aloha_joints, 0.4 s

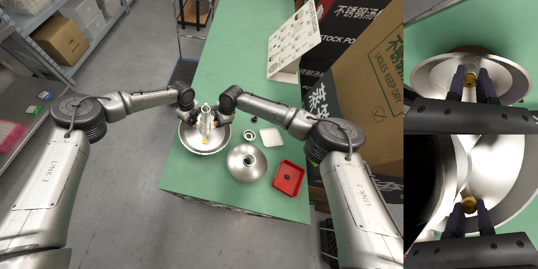R joints 75 18 -97 70 90 -69 -61, 590 -56 88, -6 17 -98, 93 37 1, 23. L joints 82 17 -109 68 103 -65 -81, 590 75 89, -13 -15 -98, 78 -62 -1, 23. Torso joints 468. Base. Camera 221 4 716, 43 3 -90, 6 -100 0
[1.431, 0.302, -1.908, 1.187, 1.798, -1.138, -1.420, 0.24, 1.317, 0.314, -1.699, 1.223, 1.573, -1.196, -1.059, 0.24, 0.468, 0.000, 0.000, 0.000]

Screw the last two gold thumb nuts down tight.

[1.415, 0.191, -1.896, 1.037, 1.778, -1.308, -2.247, 0.00, 1.328, 0.375, -1.733, 1.394, 1.401, -1.093, -0.071, 0.00, 0.469, 0.000, 0.000, 0.000]
